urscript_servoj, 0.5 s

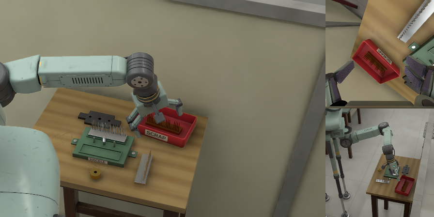R joints -4 106 82 99 90 82 68, 623 -437 86, 25 -27 -93, -20 92 -32, 120. Torso joints 530. Base. Camera -457 -253 1065, 75 -13 -65, -12 -99 7
servoj([-0.0660, 1.8418, 1.4242, 1.7261, 1.5645, 1.4228, 1.1924])
rq_move(0)
set_torso([0.530])
set_base([0.000, 0.000, 0.0000])

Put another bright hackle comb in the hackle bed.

servoj([-0.0646, 1.8707, 1.3927, 1.8395, 1.4141, 1.5433, 0.3369])
set_base([0.000, 0.000, 0.0001])
